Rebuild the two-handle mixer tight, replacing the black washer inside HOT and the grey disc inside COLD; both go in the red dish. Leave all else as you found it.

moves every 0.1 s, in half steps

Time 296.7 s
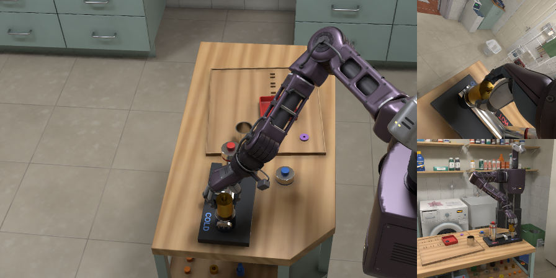C546 R488805494501600501402501482034t512515604i520562605m505562605r492534549l482534544e552723533

R502500498496404501500e475438481
R500498500498444500500e473460481
R500500500500470500500t503517497r499501499l500501499e485486490
R498500500500476500500
R498500500500476500500e511518509
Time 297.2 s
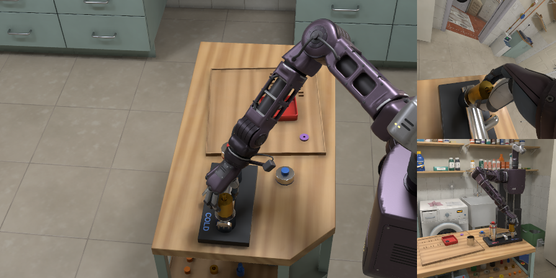C546 R488805494501600500418501443035t514514604i520562605m505562605r491535547l482535543e548715530

R499500496500476502500
R501500496500474502500
R502500498500474500500t499519496m500491498r500501500
R502500498500474500500
R502500498500472500500
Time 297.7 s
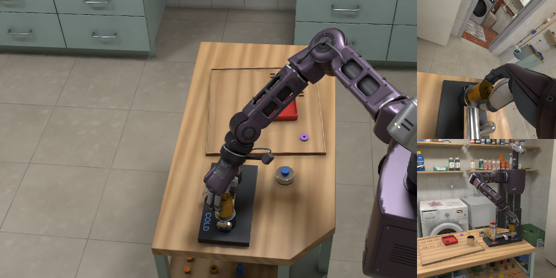C546 R488805494500600500432500426035t513514604i520561605m505561605r491536547l482535543e553724533

R502500498500446500500
R502500498500412500500e476548487
R502500498500388500500
R501500496500382500500e428528459
R501500496500380500500e415516446
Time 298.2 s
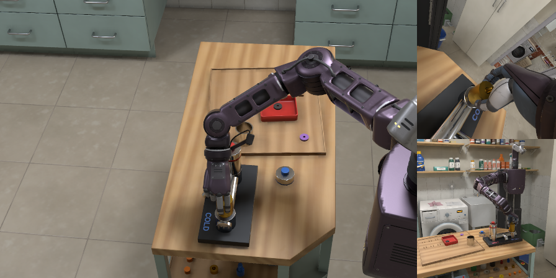C546 R488805494500600500495500400035t513514604i520561605m505562605r491536547l482535543e545734529

R501500496500378500500e411500437
R503502496500386500500e406472427
R503502496502396500500e407438415
R502500498502414500500
R502500500502448500500i499493499m500493498
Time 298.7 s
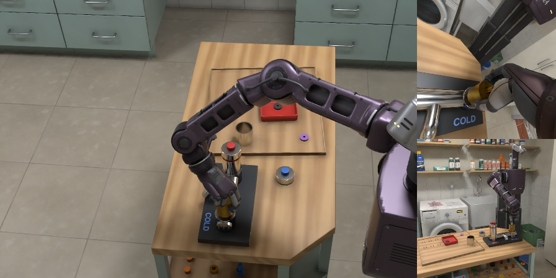C546 R488805493500600499579499438035t514513604i520561605m505560605r491536547l482535543e524726511

R502500500e480480472
R502500500
hold
Rt498518496m500494498
Rt499508499i500497499m500497499
Rt500499500i500501500m500501500
Rt500497500i500503500m500502500
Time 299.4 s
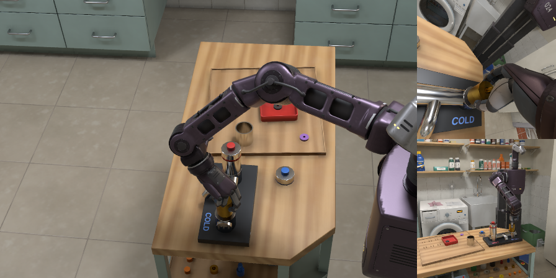C546 R488805494500600499581499441036t514512604i520562605m505561605r491536547l482535543e521724508

Rt500495500i500504500m500504500
Rt499494500i500509500m500509500r500499502l500499501
Ri500507500r500499503l500498505
Rt499499500m500505500l500499503
Rt499501500r500499505l501498503
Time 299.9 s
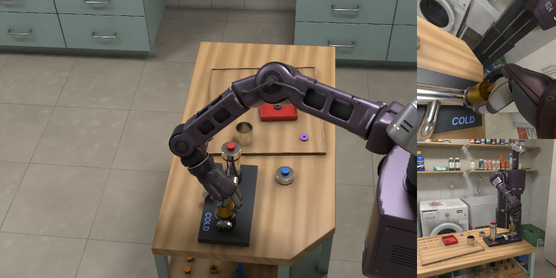C546 R488805494500600499581500441051t514506604i520570605m505570605r491535550l481533546e521724508

R502500498502532500500t499502500l501499503e519508526
R502500498502576500500r500499504e552520564
R502500500500610500500
R502498502500620500500r500500502l500500501
R502498500500622500500l500500501
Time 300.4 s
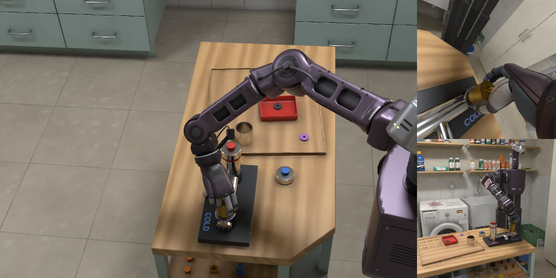C546 R488805494501600501531500405050t513508604i520570605m505570605r492534555l482532549e533726521

R499496496500622502500
R499498496500620502500
R500498498500620502500e578492544
R502498498500596502500e567512536
R501496496498560502500
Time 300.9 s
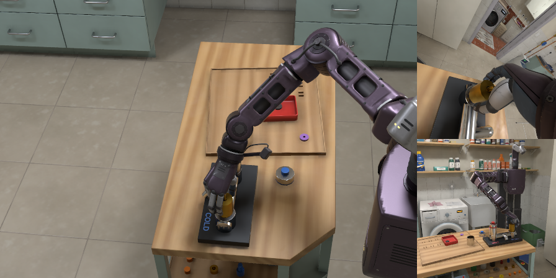C546 R488805494500600501439501421050t513508604i520570605m505570605r492534555l482532550e551723532

R499498496498536500500
R498498496500528500500
R500500498500528500500e476454483
R502498500500528500500e482464486
R504500498500528498500
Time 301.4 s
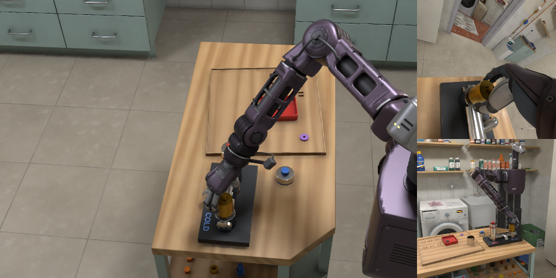C546 R488805494500600500421500439050t513508604i520570605m505570605r492534555l482532550e549715530

R503500496500528500500e513514508
R501500496500532500500
R500500498500550500500
R500500500502572500500
R500498502502590502500e523568509
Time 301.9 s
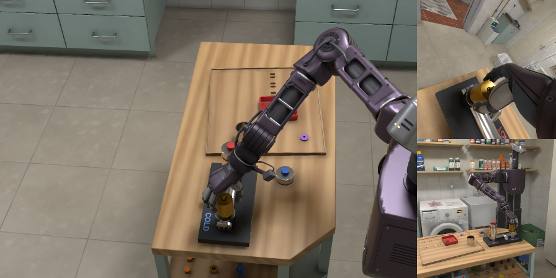C546 R489805494501600500404501474050t513508604i520570605m505570605r492534555l482532550e557727535

R498496500502606502500
R496496499500616502500e455538478
R498500498500620502500e429522465
R499502494500618500500e394472445
R501502494500618498500
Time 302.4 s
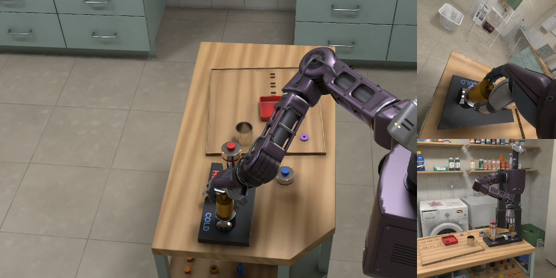C546 R488805494500600498423501564050t513508604i520570605m505570605r492534555l482532550e544734529

R498498500504616498500
R501496504504618498500e389408389
R501494504504608499500e419432401
R502494502502568500500
R502496500502528498500
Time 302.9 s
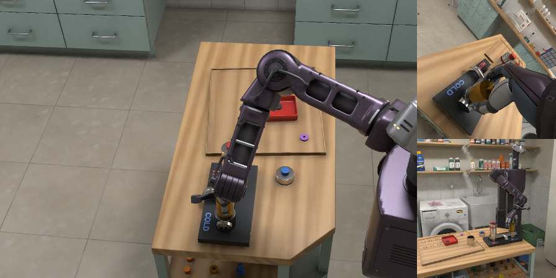C546 R488805494499600500499500600050t513508604i520570605m505570605r492534555l482532550e522716508

hold
hold
Rt500503500i500497500m500498500
Rt500505500i500495500m500495500
Rt500505500i500495500e497492494
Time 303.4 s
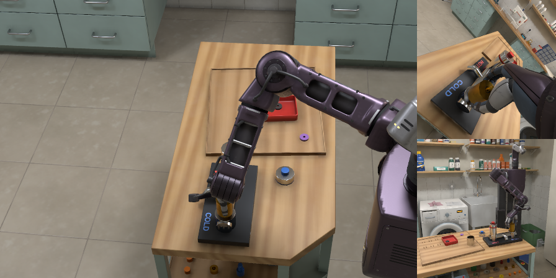C546 R488805494500600500502500600046t513510604i520568605m505569605r492534555l482532550e521716507

R500500500t500505500i500495500m500495500
Rt500504500i500495500m500495500
Rt500501500i500495500m500495500
R502498498t500499500i500495500m500495500
Rt500505500i499498500m500498500
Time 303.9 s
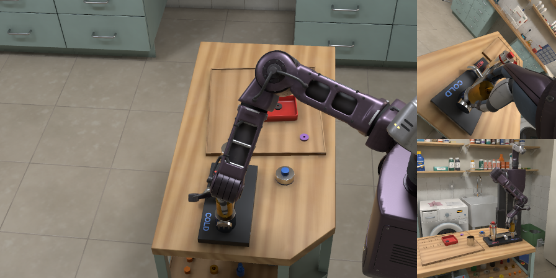C546 R488805494500600500501500600037t512512605i520562605m505562606r492534555l482532550e521716506

Rt501513498i499496499m500496498r500500498l500501499
Rt502520496i499493498m500494497l501500498
Rt502519496i499492498m500493497r500500497
R502498500500468502500t502519496i499490498m500490497l501501498e507486505
R500498500500424502500r500500498l501500498
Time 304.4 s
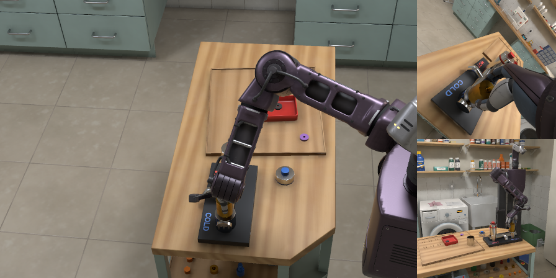C546 R488805494500600500495500600035t513515604i520562605m505562605r492534553l482533548e521715507

R502498500500392500500r500500498e538482542
R502500498500384500500t501519496m500492498r500500498l500500498e566510578
R499500496500382500500e593540601
R499500496500382500500t500519496r500500498l500500498e610552601
R501498496500382500500e614552584
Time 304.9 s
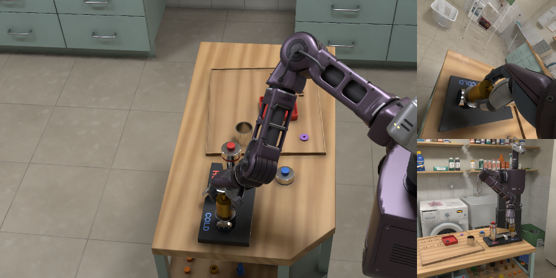C546 R488805494501600500421501561034t513515604i520562605m505562605r492534550l482533545e538718525

R501500496500382500500e605542565
R502500498498384500500t500518496r500501498l500501499e582522544
R503502496498388500500e532484514
R501500496498408502500
R502500498498438502500e467446478
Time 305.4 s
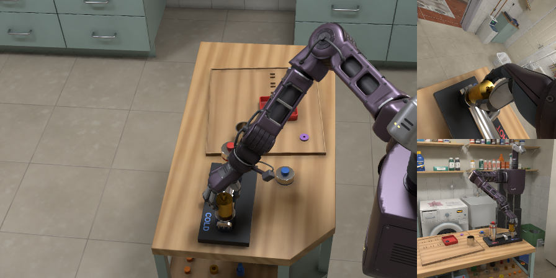C546 R488805494500600501407501462034t512515604i520563605m505563605r492534548l482534543e551718532

R502500498498464500500e478468485
R500500500500474500500e491494495
R500500498502476500500
R500500498502474500500
R501500496500472500500
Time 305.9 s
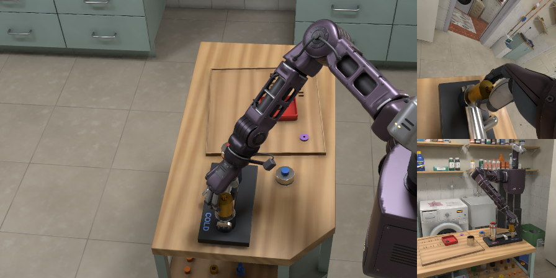C546 R488805494500600501420501440034t513515604i520562605m505562605r492534548l482534543e550717531

R502500498498472500500
R502500498500474500500
R502500498502458500500
R502500498502430500500
R502500498500406500500
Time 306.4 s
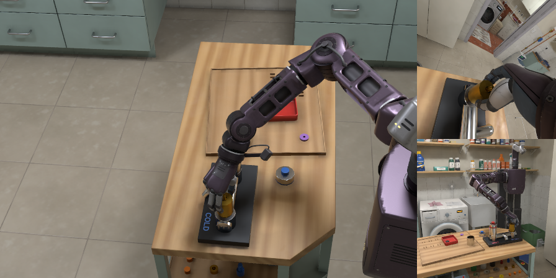C546 R488805494501600501445501416034t512515604i520563605m505562605r492534548l482534543e553729533

R502500498498390500500e448538470
R501500496498396500500
R501500496500434500500
R502494498
R504478498
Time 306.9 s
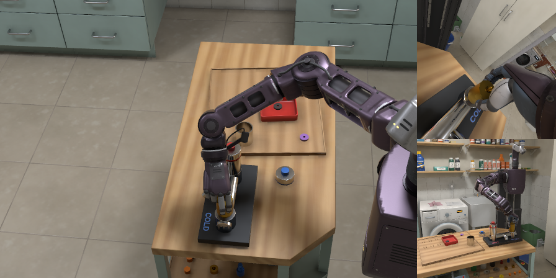C546 R488805494500600499507499400034t512515604i520562605m506562605r492534548l482534543e543735527

R502462498
R500450498
R502446498500506500500t503518496m499491497r500501499l500501499e513468510
R502440498500526500500e529460519
R506442501500548500500e548462528
